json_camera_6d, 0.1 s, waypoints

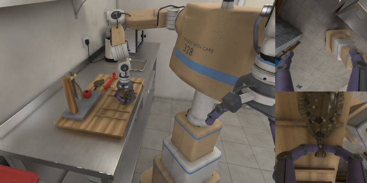R -70 64 972, 0 84 54, 98 12 -18, 11, tips 0 -15 130, 0 13 131. L 201 102 329, 0 84 54, -45 -49 75, 126, tips 0 75 146, 0 -74 147. Base. Camera 1531, 1 -84 -54
{"right": {"position": [-0.070, 0.064, 0.972], "rotation": [0.220, -0.528, 0.820, 0.976, 0.122, -0.182], "gripper": 0.011, "thumb": [0.000, -0.015, 0.130], "index": [0.000, 0.013, 0.131]}, "left": {"position": [0.201, 0.102, 0.329], "rotation": [-0.894, 0.240, -0.378, -0.448, -0.488, 0.749], "gripper": 0.126, "thumb": [0.000, 0.075, 0.146], "index": [0.000, -0.074, 0.147]}, "base": [0.000, 0.000, 0.000]}

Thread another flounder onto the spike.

{"right": {"position": [-0.070, 0.063, 0.972], "rotation": [0.225, -0.525, 0.820, 0.974, 0.124, -0.188], "gripper": 0.000, "thumb": [0.000, -0.012, 0.129], "index": [0.000, 0.009, 0.128]}, "left": {"position": [0.202, 0.102, 0.329], "rotation": [-0.894, 0.240, -0.379, -0.448, -0.488, 0.749], "gripper": 0.126, "thumb": [0.000, 0.075, 0.146], "index": [0.000, -0.074, 0.147]}, "base": [0.000, 0.000, 0.001]}
